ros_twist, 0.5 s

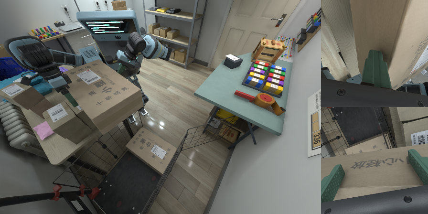R 510 -444 1097, 19 -3 -98, -97 -19 -18, 104. L 445 -169 1101, -26 -61 -75, -1 -77 64, 0. Base. Camera 1074 -314 1490, -52 37 -77, 59 80 -2

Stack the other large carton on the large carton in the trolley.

right_twist: {linear: {x: 0.000, y: 0.000, z: 0.000}, angular: {x: 0.00, y: 0.00, z: 0.00}}
right_gripper: {position: 0.104}
left_twist: {linear: {x: 0.000, y: 0.000, z: 0.000}, angular: {x: 0.00, y: 0.00, z: 0.00}}
left_gripper: {position: 0.000}
cmd_vel: {linear: {x: 0.043, y: 0.007}, angular: {z: 0.039}}
